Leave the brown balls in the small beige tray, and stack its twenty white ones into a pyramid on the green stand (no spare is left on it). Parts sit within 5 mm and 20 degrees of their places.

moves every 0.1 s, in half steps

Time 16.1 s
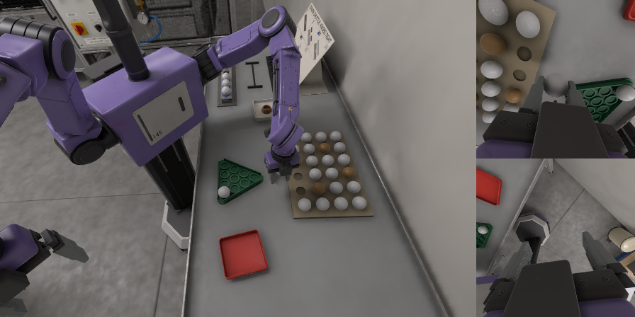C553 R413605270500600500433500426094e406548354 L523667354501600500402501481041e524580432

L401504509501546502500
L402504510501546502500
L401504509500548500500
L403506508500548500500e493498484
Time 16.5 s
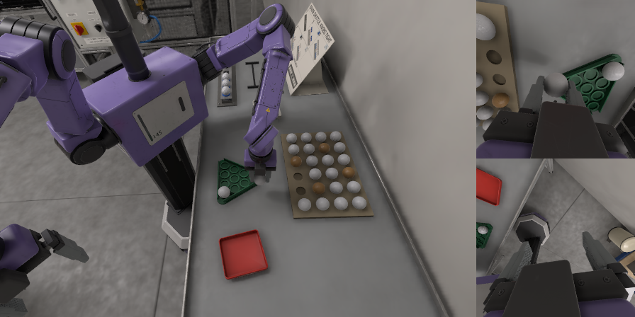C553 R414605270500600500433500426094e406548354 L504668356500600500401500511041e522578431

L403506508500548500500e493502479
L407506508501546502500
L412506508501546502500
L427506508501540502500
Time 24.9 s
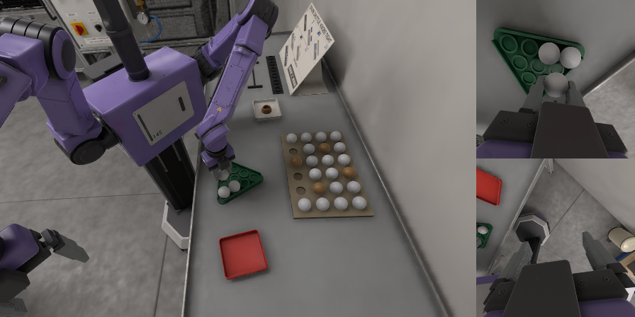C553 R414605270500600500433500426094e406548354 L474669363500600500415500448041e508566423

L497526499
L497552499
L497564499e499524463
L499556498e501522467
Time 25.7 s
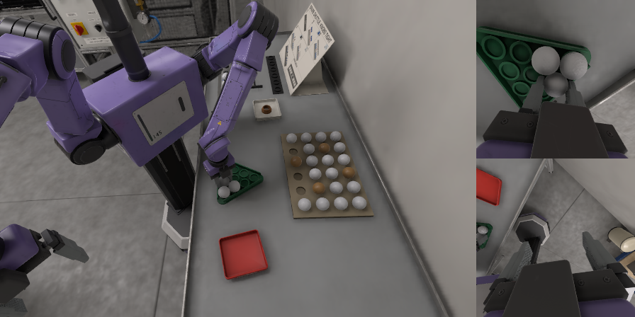C553 R413605270500600500433500426094e406548354 L474681363500600500415500448041e508570416

hold
L500502500500500500500
hold
L500494500
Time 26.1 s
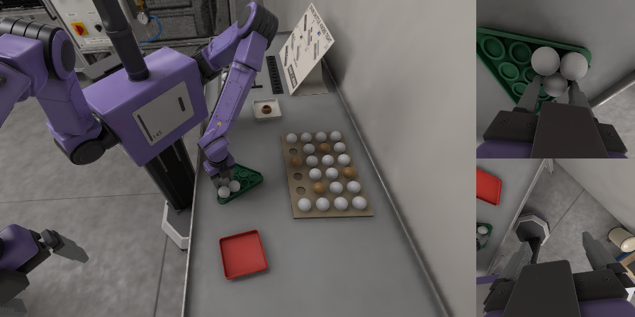C553 R413605270500600500433500426094e406548354 L473681363500600500415500448052e507570415

L500470500
L504444498
L530428489500498500500
L563432479500496500500e526494550
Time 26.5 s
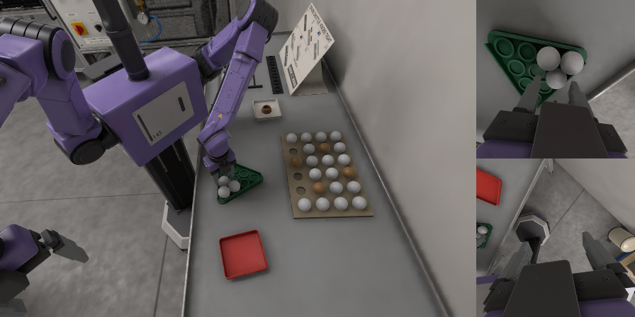C553 R413605270500600500433500426094e406548354 L476673362500600500415500447052e508568420

L598454465e539514540
L623480457500494500500e544532526
L637500453500494500500e544542511
L641510449500494500500e540546502
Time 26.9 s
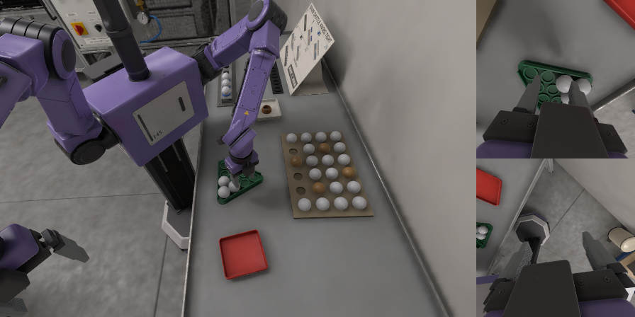C553 R414605270500600500433500426094e406548354 L495669355500600500417500445052e514571425

L642512451500494500500e534548494
L642514451499494498500e529552487
L642514451499494498500e526554480
L640512450499494498500e521556473
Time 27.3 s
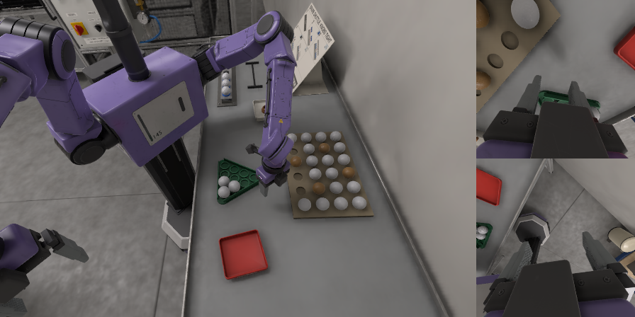C553 R413605270500600500433500426094e406548354 L518671347499600500418499442052e520580424

L636512451499494498500e516558467
L626512453499494498500e510558463
L605510460e506554464
L580506469499496498500
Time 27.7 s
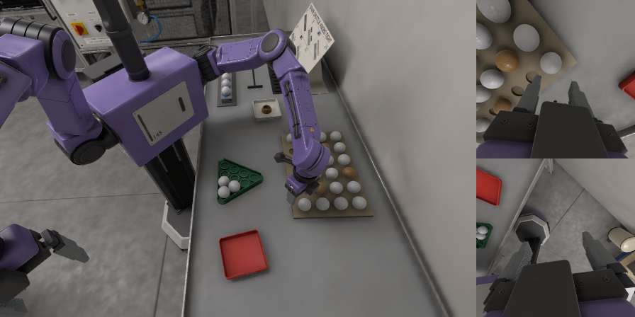C553 R414605270500600500433500426094e406548354 L538673340499600500420499440052e522589418

L548504481
hold
hold
hold
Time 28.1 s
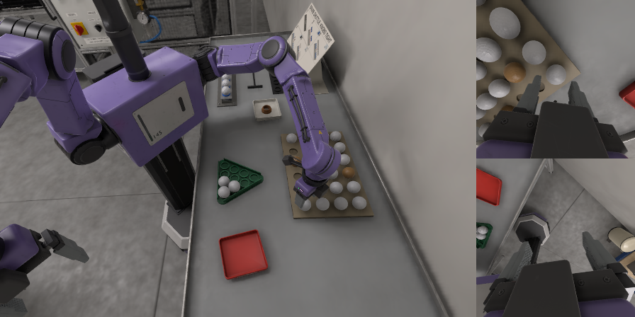C553 R414605270500600500433500426094e406548354 L542673338500600500421500439052e522593415

hold
hold
L502520499
L499540498
L499550498
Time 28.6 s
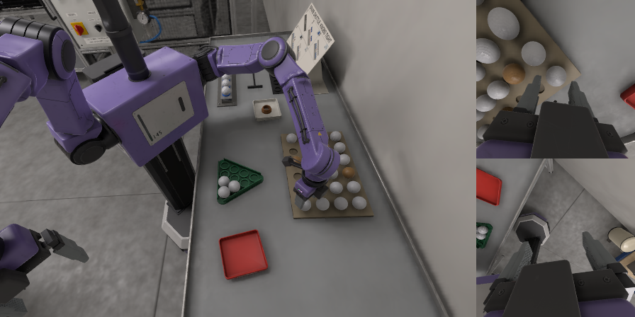C553 R413605270500600500433500426094e406548354 L543676338500600500421500439052e522594415

L499546498
L500532500
L500522500
hold
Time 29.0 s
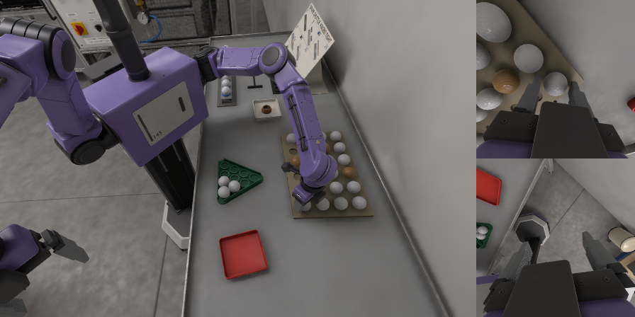C553 R414605270500600500433500426094e406548354 L543682338500600500421500439052e522597413

L500504500499500498460
L500500500499500498460
L500498500500500500460
L500496500500500500490
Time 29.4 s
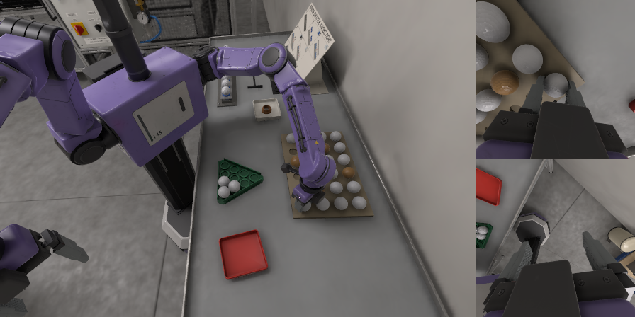C553 R414605270500600500433500426094e406548354 L542683338500600500421500439041e522597413

L500492500500500500490
L500476500500500500490
L499456503500502500500
L492434506500514500500e503470521
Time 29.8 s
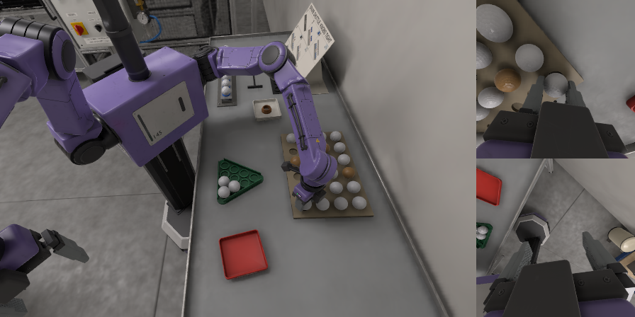C553 R414605270500600500433500426094e406548354 L543680338500600500421500439041e522595414

L479422511500530500500
L456428524500540500500
L435446535500546500500
L416468543503546501500
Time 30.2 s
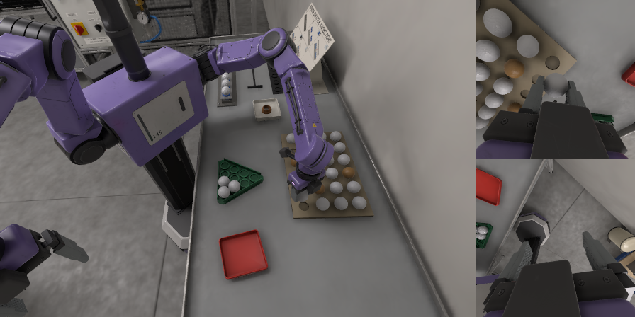C553 R414605270500600500433500426094e406548354 L538669340501600499412500452041e523588420

L407486547503548501500e506470548
L404496551503548501500e507478545
L403502552501548502500e508484542
L403504552501548502500e505484537
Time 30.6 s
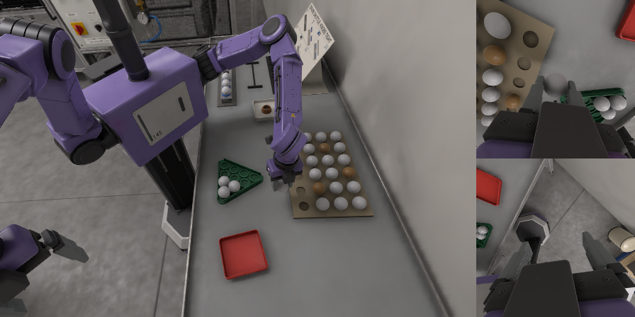C553 R413605270500600500433500426094e406548354 L522667349501600500402501481041e524583428

L403506552501546502500e503486531
L403506552500546500500e502488525
L402506550500548500500e501490522
L402506550501548502500e500492515
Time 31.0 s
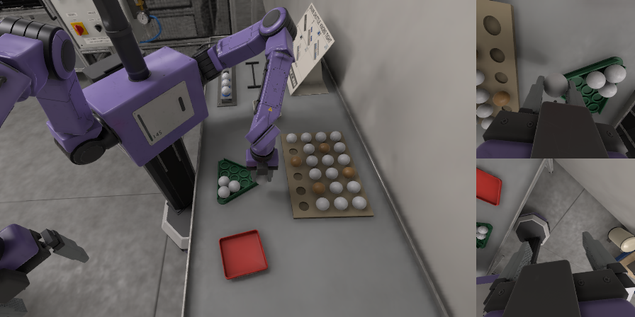C553 R413605270500600500433500426094e406548354 L506667357501600499400501507041e524581433

L404508551503548501500e498492510
L408506549503546501500e498494505
L414506547500546500500
L427506537500540500500
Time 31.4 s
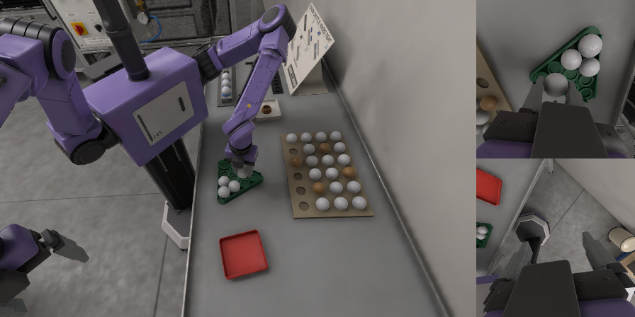C553 R414605270500600500433500426094e406548354 L491668365501600500406501533041e524579434

L445506529501534502500
L468504516501522502500
L484502509
hold
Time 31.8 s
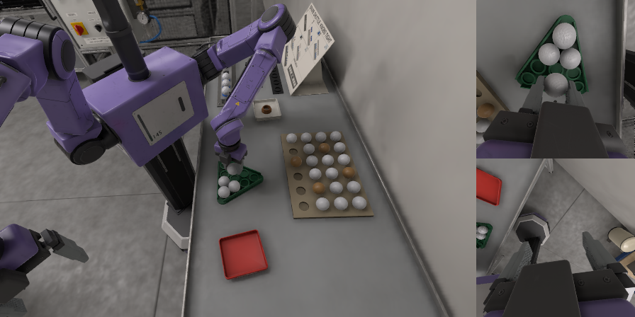C553 R413605270500600500433500426094e406548354 L484669368500600500412500547041e523579434

hold
hold
L500526500
L503550501e508526479
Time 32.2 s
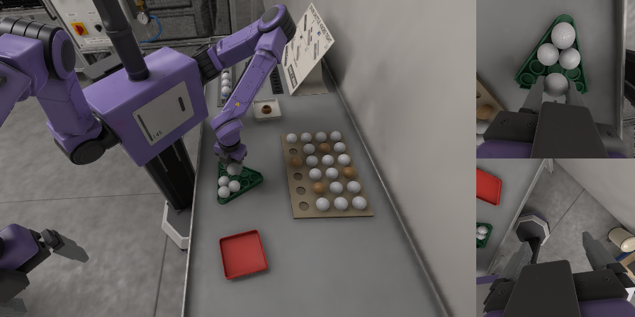C553 R413605271500600500433500426094e406548354 L483671369500600500412500548041e523579433

L503564501e508530474
L502556499e507530477
L500540500e504520485
L500524500e502512490
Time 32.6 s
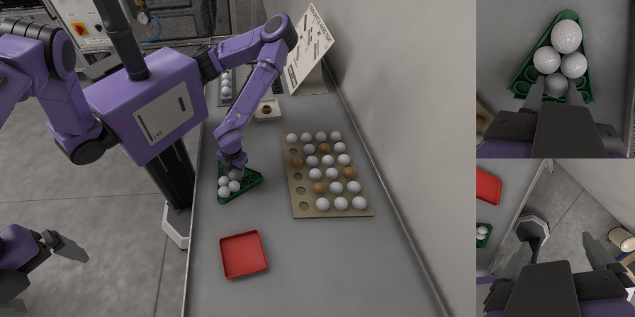C553 R414605270500600500433500426094e406548354 L484679368500600500412500548041e525584430

L498512501e502506495
L500506500500500500511e500504496
Le502504499
hold
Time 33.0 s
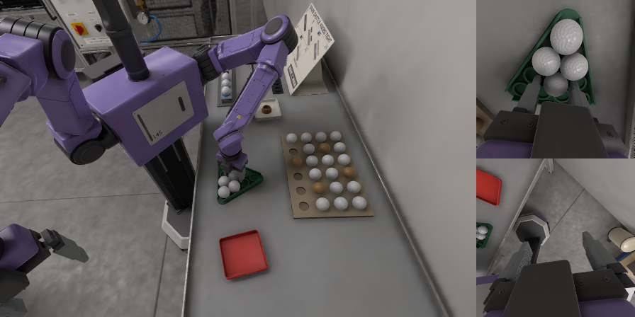C553 R413605270500600500433500426094e406548354 L484681368500600500412500548052e525585429

hold
L498496501
L498478501
L501456502500498500500
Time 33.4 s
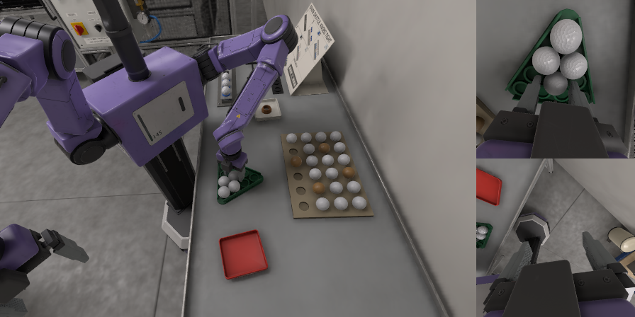C553 R414605270500600500433500426094e406548354 L484680369500600500412500548052e525585429

L513436510500486500500
L529430522500472500500
L553444542500460500500e504474583
L573466557500454500500e510492598
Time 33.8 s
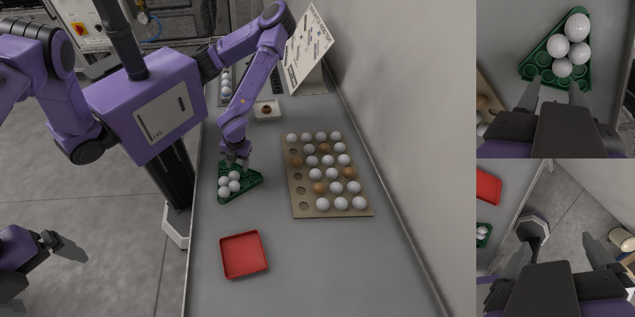C553 R413605270500600500433500426094e406548354 L489669372500600499406500534052e524579438

L586488567502452499500e514506605
L590502570502452499500e513518604
L592508571502454499500e508522603
L592510571500454500500e502524604
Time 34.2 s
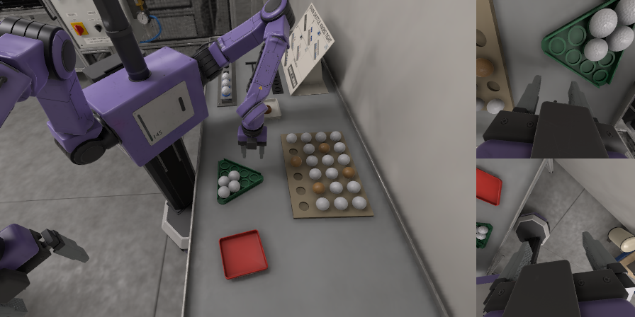C553 R414605270500600500433500426094e406548354 L502669382500600500401500511052e527581456

L592510571502452499500e499530601
L592512571502452499500
L593512573502452499500
L593512573502452499500
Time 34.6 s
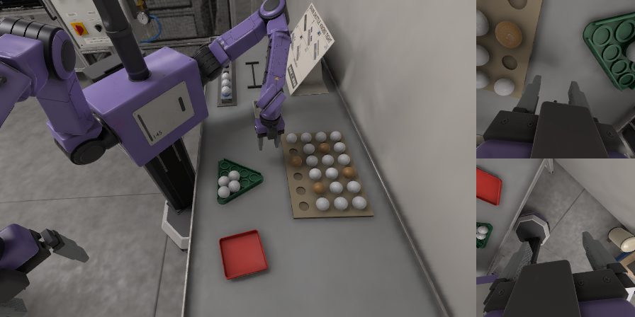C553 R414605270500600500433500426094e406548354 L519671395500600499402500481052e526586472

L593512573502452499500e485552585
L592510571502452499500e484554577
L589510568502452499500e483558571
L585510565502454499500
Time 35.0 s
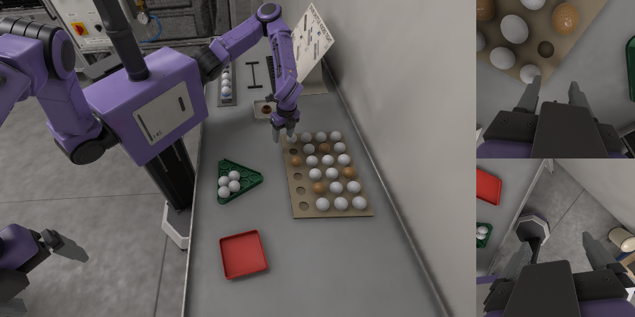C553 R414605270500600500433500426094e406548354 L533672406499600499411499455052e523595486

L572510554502460499500
L556508543502466499500
L534504527
L517502514502488499500
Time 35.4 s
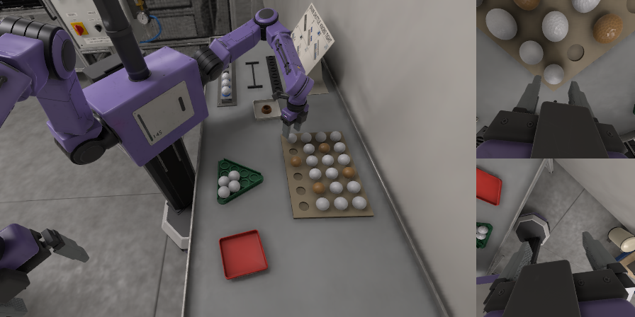C553 R414605271500600500433500426094e406548354 L542673413500600499420499440052e521602492

hold
hold
hold
L500522500
L499542498
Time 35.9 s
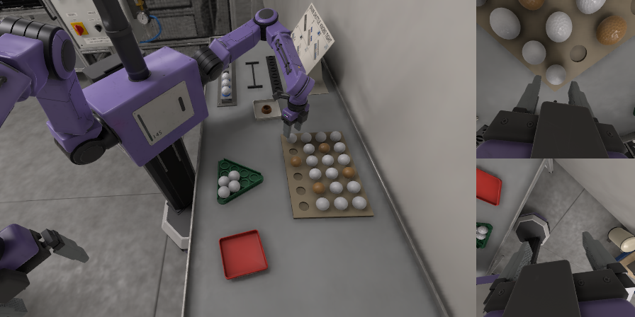C553 R414605270500600500433500426094e406548354 L543674413500600500421500439052e521602493

L499552498
L500546500
L500532500499500498500
L500520500
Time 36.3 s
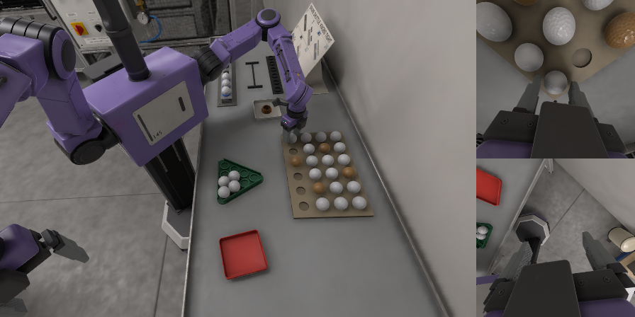C553 R414605270500600500433500426094e406548354 L542681413500600500421500439052e522602491

L500510500
L500506500500500500460
L500502500500500500460
L500498500500500500460
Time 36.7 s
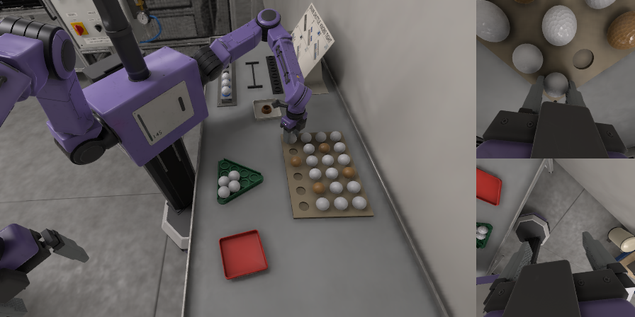C553 R413605270500600500433500426094e406548354 L542683413500600500421500439041e522602490

L500496500500500500490
L500492500500500500490
L500470500500500500490
L497444497e492500512
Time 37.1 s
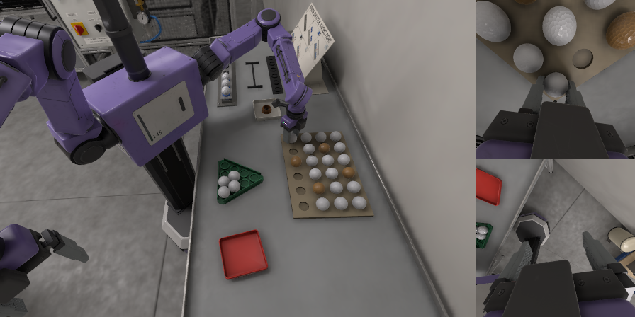C553 R414605270500600500433500426094e406548354 L543681413500600500421500439041e522602491

L479420487500502500500
L456414475
L425432459502504499500
L399458444502506499500
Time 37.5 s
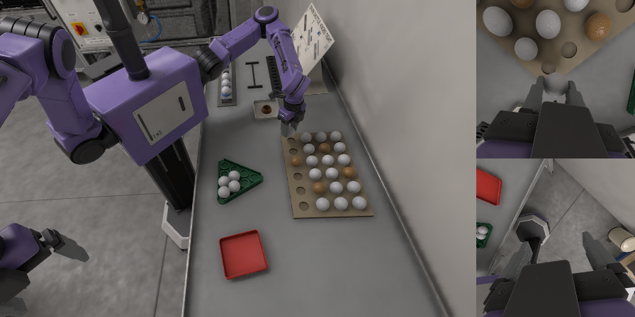C553 R414605271500600500433500426094e406548354 L539670411500600500420500440041e521598491

L382482436e512426433
L376496432499506503500
L375502430499506503500
L374506431e507432392
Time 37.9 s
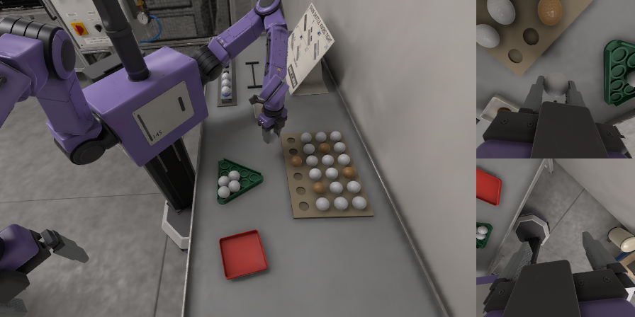C553 R414605270500600500433500426094e406548354 L518666399501600501418502443041e523585478

L373506429499504503500e502436381
L372506427498506501500e495444375
L372508427e488450368
L373508429497506503500
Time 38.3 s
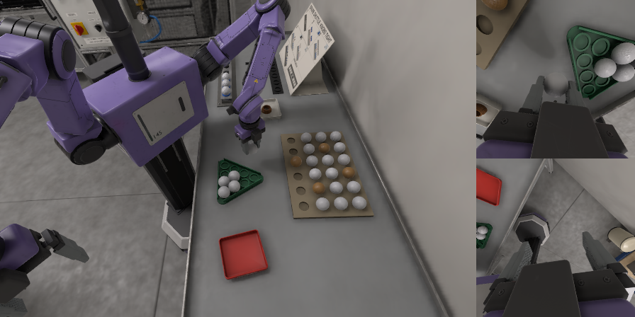C553 R414605270500600500433500426094e406548354 L498667387502600501417502445041e522574457

L376510432497506503500
L385510437e466474377
L403508449499504503500e468484396
L425506459499504503500e475494424
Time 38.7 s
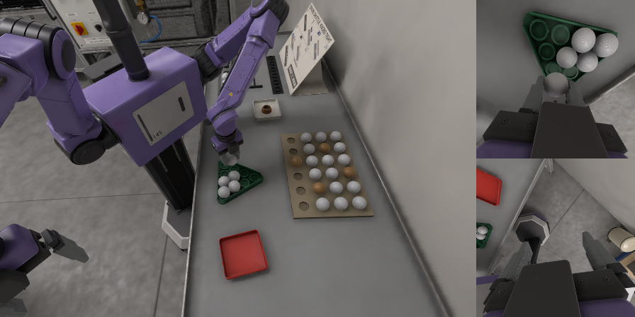C553 R413605270500600500433500426094e406548354 L479669377501600501415502447041e517569437

L454504474
hold
R501498502
hold
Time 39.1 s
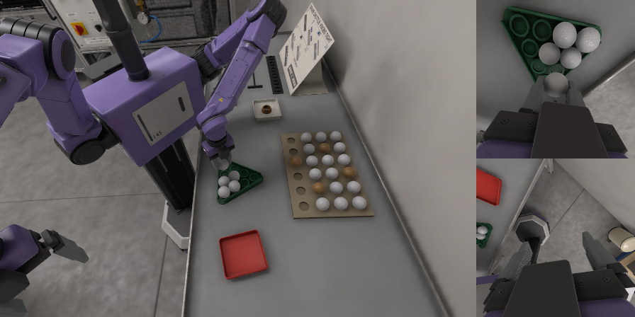C553 R413605270500600500433500426094e406548354 L474669374501600500415501448041e515569431

hold
hold
L497526499
L497552499
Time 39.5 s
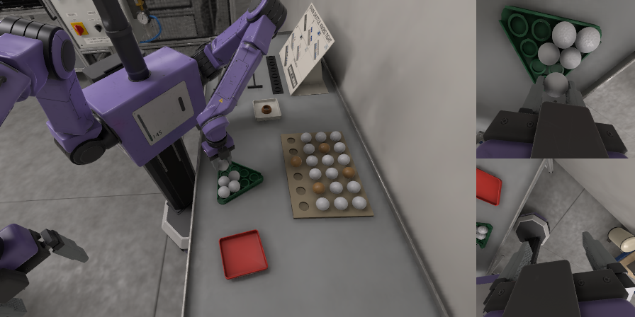C553 R413605270500600500433500426094e406548354 L473670374500600500415500448041e515569430

L497564499
L499556498e503522466
L500540500
L500524500
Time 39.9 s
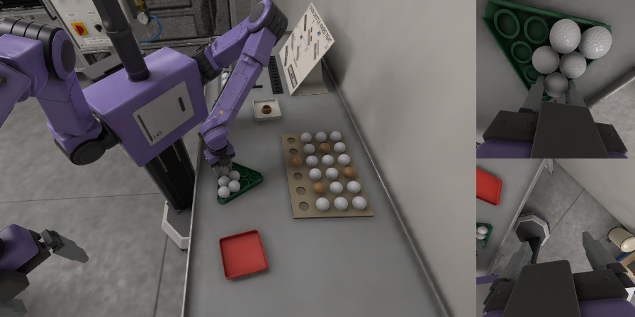C553 R413605270500600500433500426094e406548354 L473680374500600500414500448041e515572424

L501512502
L500506500500500500511
hold
hold
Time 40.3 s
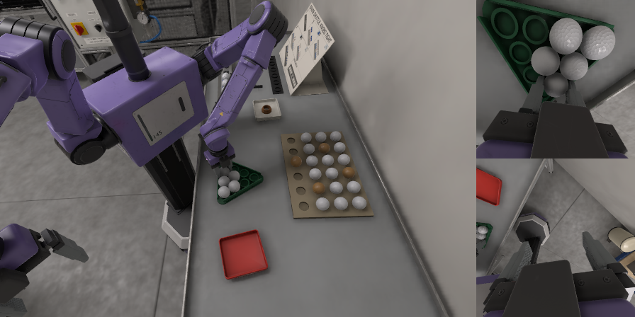C553 R413605270500600500433500426094e406548354 L473681374500600500414500448041e515573423

hold
hold
hold
L498494501
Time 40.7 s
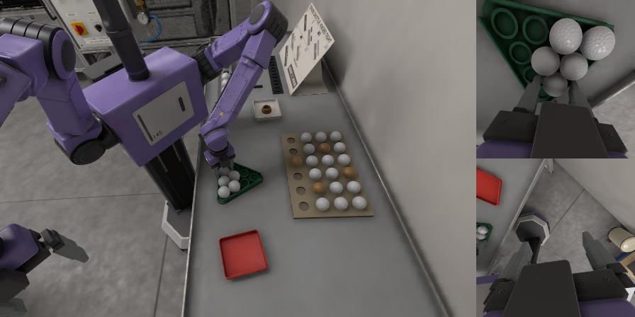C553 R413605270500600500433500426094e406548354 L473681374500600500414500448052e515573423

L498472501
L504446500
L532428499500498500500e512480562
L565430498500496500500e526492578
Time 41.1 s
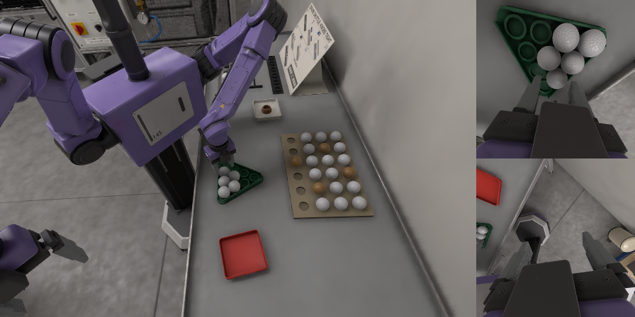C553 R413605270500600500433500426094e406548354 L475673373500600500415500448052e515570428

L602452494500494500500e537512580
L628478492e540526572
L642498490500496500500e540536561
L648506489500496500500e535540550
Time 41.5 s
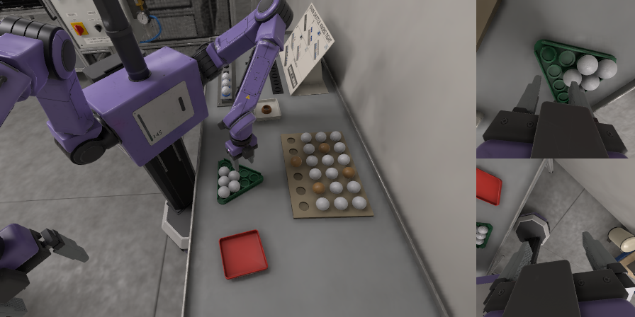C553 R414605270500600500433500426094e406548354 L495669372500600500416499445052e521574440

L649510491502494499500e531540541
L649512491501494497500e528538534
L649512491501494497500e525540522
L651512490
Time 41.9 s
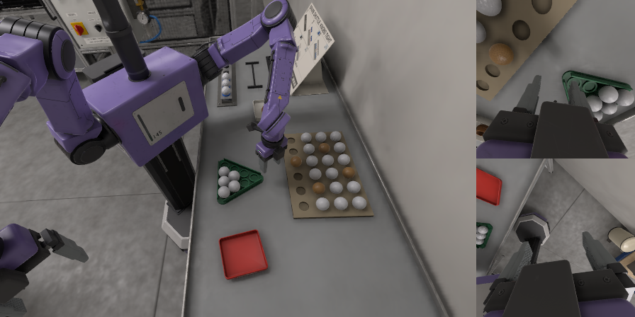C553 R413604270500600500433500426094e406548354 L520670370500600500418500443052e526580446

L651512490499496498500
L648512489499496498500
L643512492499494498500e517538488
L634510491e516538482
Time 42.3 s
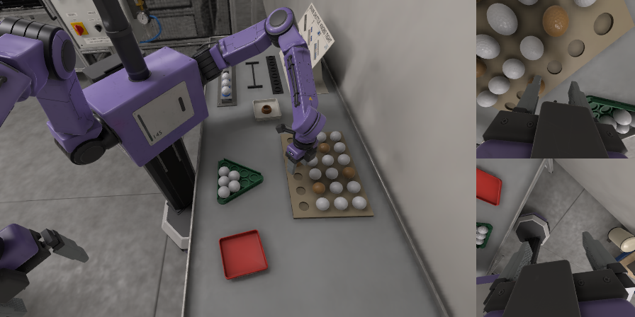C553 R413605270500600500433500426094e406548354 L543672369499600500419499441052e529586446

L613510494499496498500e513534479
L587508494501496497500e508526479
L553506496
hold
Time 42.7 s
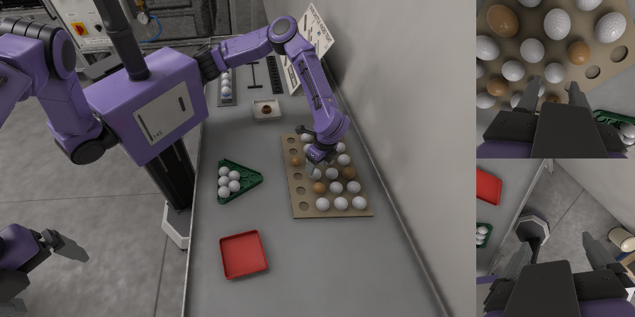C553 R414605270500600500433500426094e406548354 L557673368500600500421500439052e531591443

L508500499499500498500
hold
hold
hold
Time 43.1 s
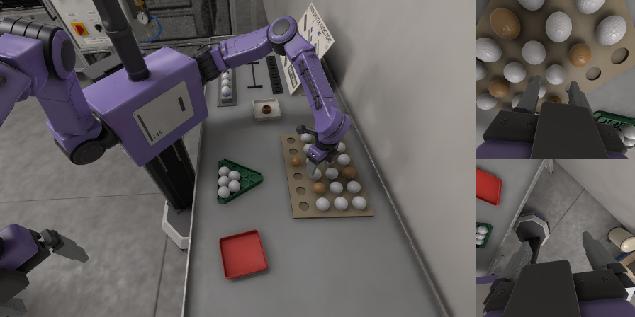C553 R413605270500600500433500426094e406548354 L557673368500600500421500439052e531591443

L500522500
L500542500
L500552500
L502546499
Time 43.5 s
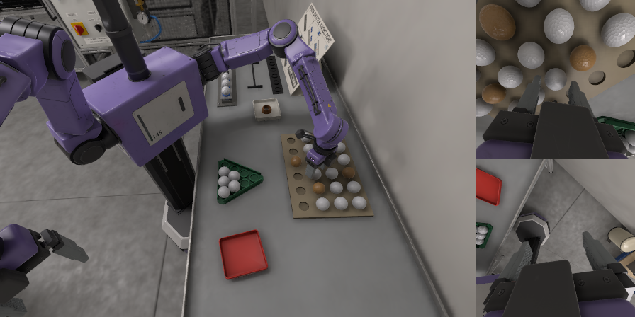C553 R413605270500600500433500426094e406548354 L557679368500600500421500439052e531593442

L502532499
L500520500
hold
L500504500500500500460
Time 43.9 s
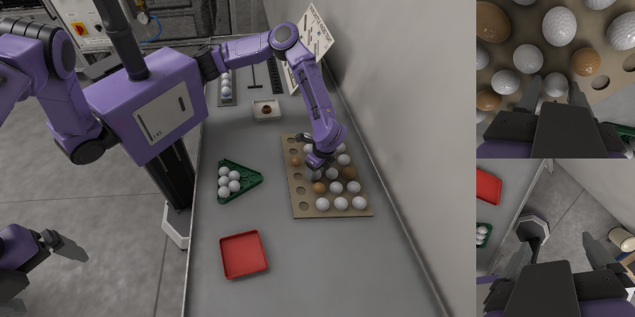C553 R413605270500600500433500426094e406548354 L558682368500600500421500439051e532595441

L500502500500500500460
L500500500500500500460
L500498500
L500494500
L500474500
L498452501500502500500
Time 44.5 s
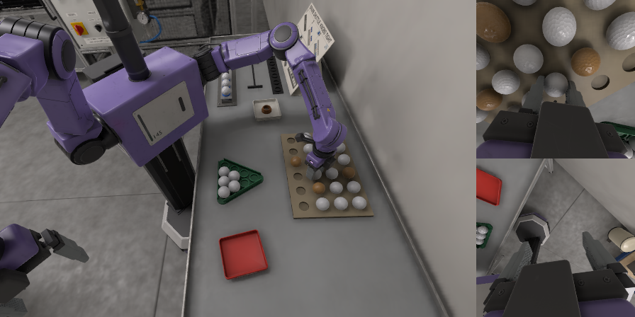C553 R414605270500600500433500426094e406548354 L558682368500600500420500439041e532594441

L486428502500514500500e494474522
L467418506500528500500
L439428509500540500500
L412448514500546500500
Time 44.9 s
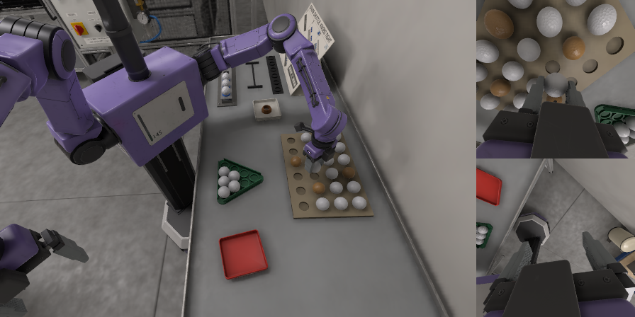C553 R414605270500600500433500426094e406548354 L553670369501600499414500449041e531589446

L394472516501548502500
L384488518503548501500e494486531
L381498517503548501500e497492523
L379504518501548502500e497496519
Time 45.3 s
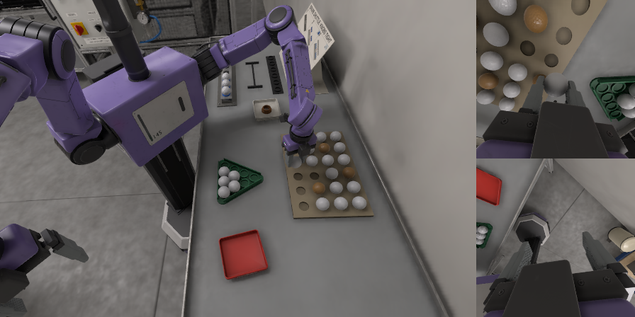C553 R413605270500600500433500426094e406548354 L536666371501600500403501474041e529586451

L379504518501548502500e497494512
L377506519501548502500e496492506
L380504520500548500500e496490500
L379504518500548500500e496490491
